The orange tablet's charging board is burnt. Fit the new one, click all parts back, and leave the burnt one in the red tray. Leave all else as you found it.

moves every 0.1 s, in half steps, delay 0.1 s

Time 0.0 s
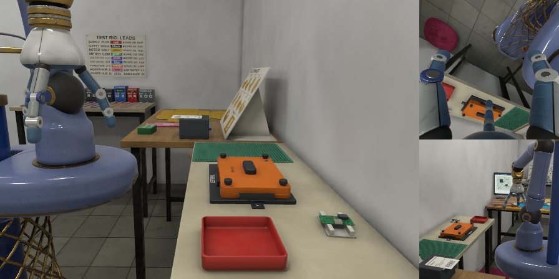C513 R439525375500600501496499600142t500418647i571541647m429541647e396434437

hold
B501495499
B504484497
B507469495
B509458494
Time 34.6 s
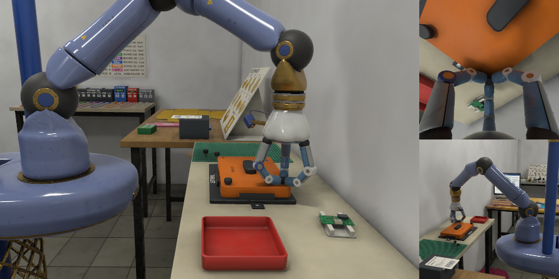C513 R537556391500600500599500515010t500487632i512507631m489506631e474459429

R499498502500606500500e509520530
R499498502500606500500
R499496502500608500500
R500496500501608498500e510520528
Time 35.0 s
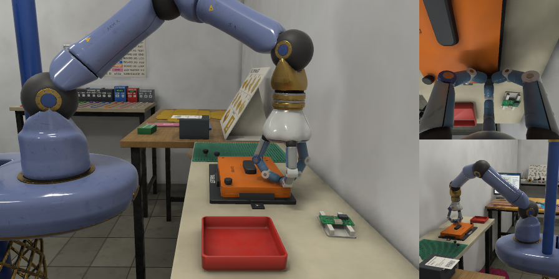C513 R537556391500600500575500434010t500487632i512507631m489506631e476463436

R500498500500606500500
R499498502500606500500
R499498502500606500500e508524526
R497498501500606500500
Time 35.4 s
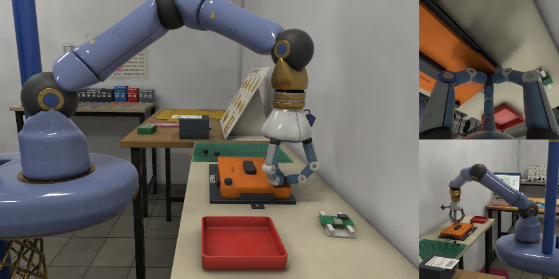C513 R537556391500600500508500400010t500487632i512507631m489506631e478468442

R500498500500606500500
R500498500500606500500e511528523
R498500499500602500500i488491491
R498500499500586500500
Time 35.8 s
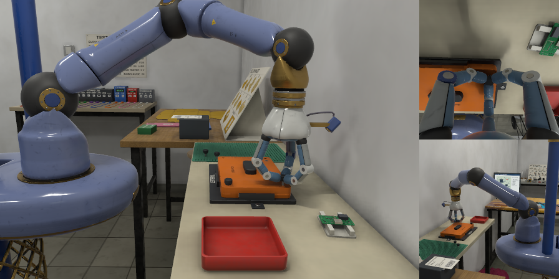C513 R537555391500600500437500422010t500487632i511507631m489505631e480473446

R498500499500562500500
R499500502500534500500
hold
hold
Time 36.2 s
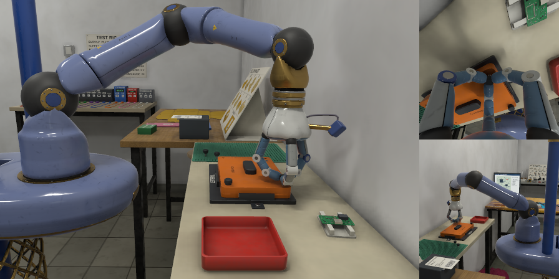C513 R537555391500600500413500451010t500487632i512506631m489505631e481475447

hold
R497482501t500509493i489492492m512493491
R495466509500492500500t500509494i490493493m511494492e490488505
R487464540500466500500t500508495i490493494m510494493e469476524
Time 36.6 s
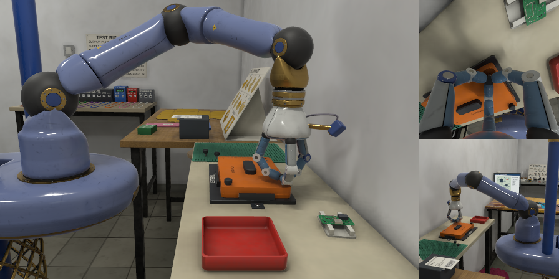C513 R536553391500600500413500451010t500487632i512506631m489505631e479473448

R477476577500438500500i491494494m510495493e449464540
R468486599500420500500m509495493e436456548
R465492606500414500500m509495494
R464498608499412502500i491494494
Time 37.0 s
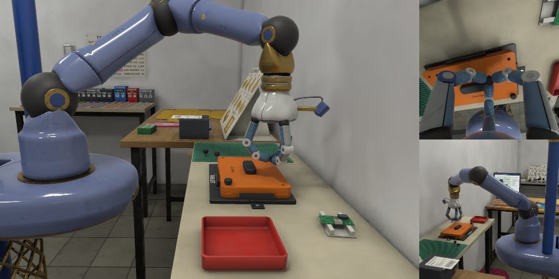C513 R532548404501600500437500423010t500487632i512506631m489506631e471467455

R464500608499412502500t500507495
R465500606499412502500i492494494
R465498606502412501500m508495494e437472517
R464498608502414501500e441476514
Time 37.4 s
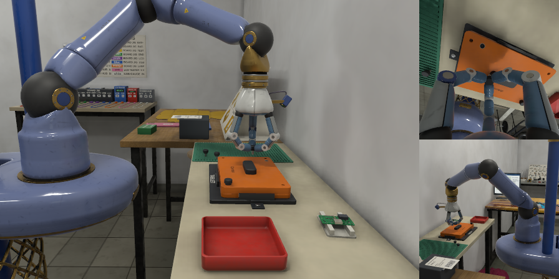C513 R525548427501600499496499400011t500487632i512506632m489506632e456459461

R464498608499414502500
R466498609499412502500
R467504607502414501500
R469524595502424501500
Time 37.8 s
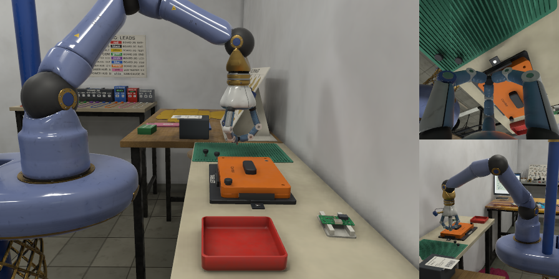C513 R517548452500600500562499422011t500486632i512506632m489506632e442453463

R474542578502438501500
R485550546500462500500
R494544517
R500526500e509512511
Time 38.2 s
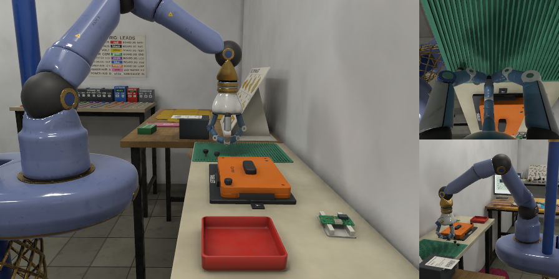C513 R513555466500600500586500450011t500486632i512506632m489506632e441454465

Re504506506
R498500499502500501500
hold
hold
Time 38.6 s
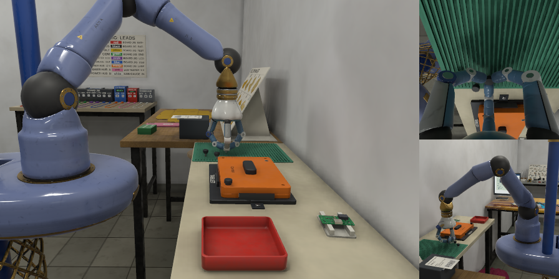C513 R513559466500600500587500450011t500486632i512506632m489506632e442455467

hold
R504506499499500502500
R508514501499500504500
R506518500
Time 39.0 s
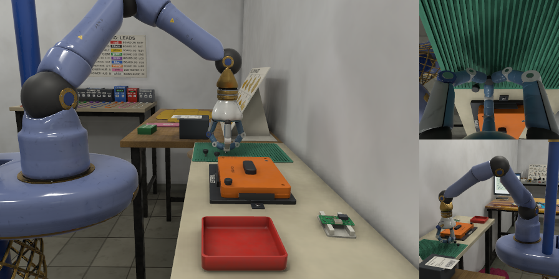C513 R513560466499600500587501450011t500486632i512506632m489506632e443456467

R502516501
hold
R500504500
hold
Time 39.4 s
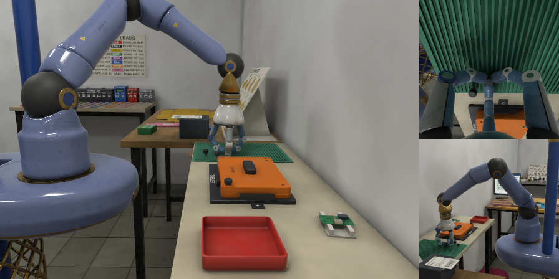C513 R514562466498600500587501450010t500487631i512506631m489506631e445458468

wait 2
Rt500504498i496497497m504497497
Rt500501500i499500500m501500500
Rt500499500i501500500m499500500
Rt500498500i501500500m499501500
Rt500497500i502501500m498501500
Ri502501500m498501500
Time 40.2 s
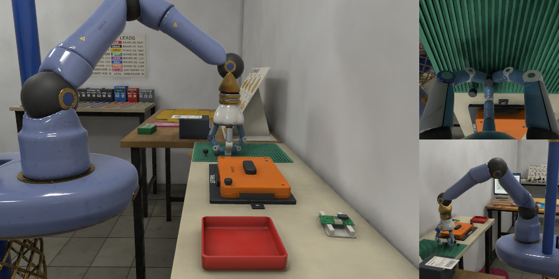C513 R514562466498600500587501450014t500485632i514507631m488507632e445458468

Rt500498500
Rm498501500
Rm498501500
R500498500i500501501m498501501
Rt500499501
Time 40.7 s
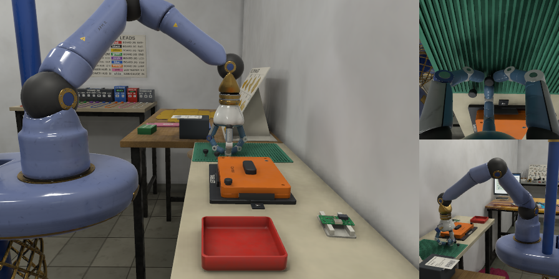C513 R514562466498600500587501450019t500482632i515508632m485508632e445458468

Ri501501501m499501501
R500498500
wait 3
R501484498
R499466496500504500500
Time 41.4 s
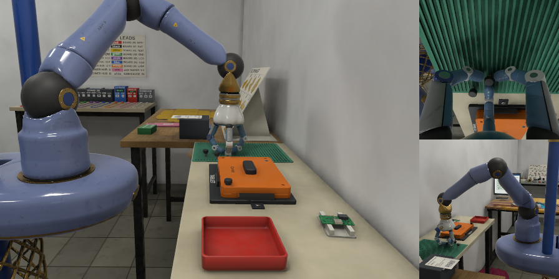C513 R514562466498600500587501450021t500481633i516509633m484509633e445458468

R498444480500518500500
R497434463498536499500t500501500i499500500e476478484
R498448441498558499500e482484490
R497476427498574499500e493494496
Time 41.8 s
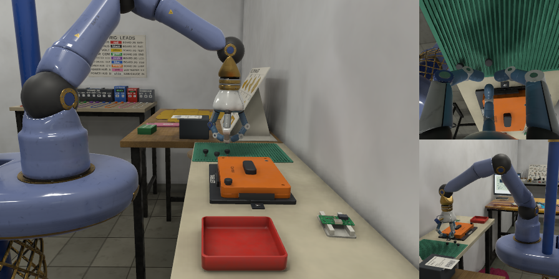C513 R513549459499600500572501431020t500482633i516509633m484509633e440453464

R497494419500582500500e504502501
R495498418500582500500
R496500417498582499500
R496500417497582501500
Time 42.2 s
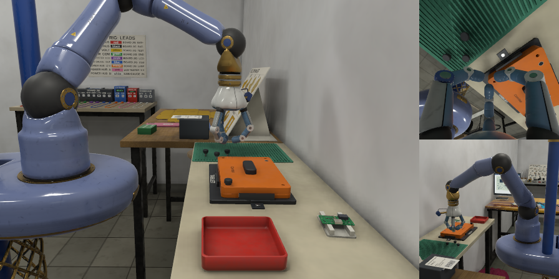C513 R512549442499600501521501402020t500482633i515509632m484509633e442453464

R497500419497580501500
R497500419498580499500e527520509
R496500417498582499500
R495500418498582499500
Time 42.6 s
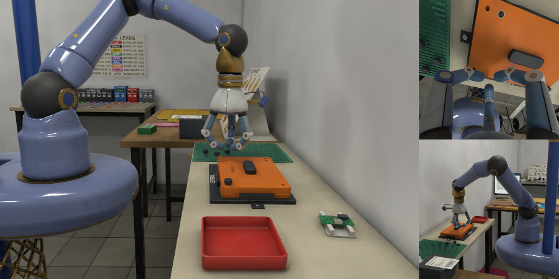C513 R512549427499600500470500405020t500482633i515509632m484509633e446455464

R495500418498582499500
R495500418498580499500
R497500419500580500500e551528493
R498500417500582500500
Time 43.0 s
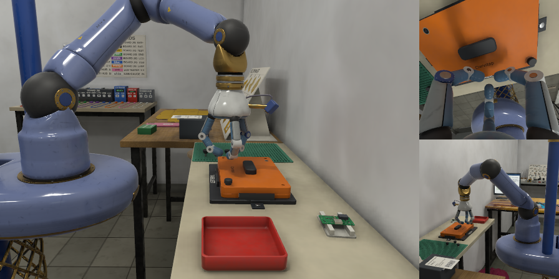C513 R510549408500600500417500444020t500482633i515509632m484509633e457461463

R497500419498582499500
R496502423498576499500
R496508442498556499500
R497514465500534500500
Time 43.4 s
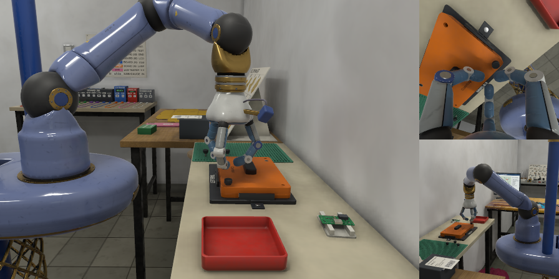C513 R510549394500600500401500489020t500482633i515509632m484509633e465465460

R498510487500516500500
R499504496
hold
hold
hold
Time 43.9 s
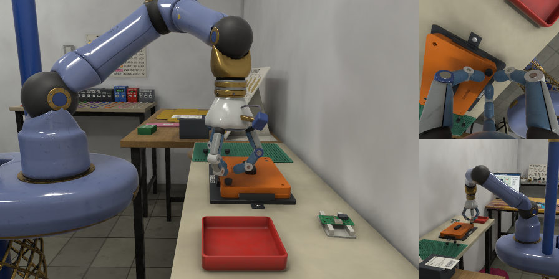C513 R510551391500600500400500500020t500482633i515509632m484509633e469467458

R501512498
R503526497
R503530497
R501524498
